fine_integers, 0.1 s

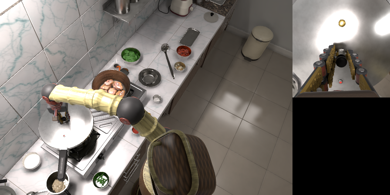R 673 69 351, 1 0 -100, -81 -58 0, 26. Base. Camera 36 432 1618, 21 -48 -85, -88 -46 4
67327,6870,35051,-27924,14333,-80,2582,0,0,0

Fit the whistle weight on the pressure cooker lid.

67310,6817,35396,-27903,14324,-166,4998,-1,3,2
